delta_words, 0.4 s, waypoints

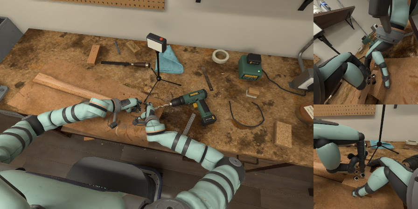R -106 726 332, -64 71 30, 42 -1 91, 67, tips 13 0 105, 18 79 105, 3 79 106. L -111 691 329, 33 94 9, -79 33 -52, 0, tips 18 -37 67, 14 -40 105, 5 -37 63. Base. Camera 750, -3 89 45, 100 4 0

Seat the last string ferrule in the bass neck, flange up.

R up 1 tipaway 0 close 15t503527499i500482500m501491499 L down 12 near 3t500500500i500500500m500500500 B500500500
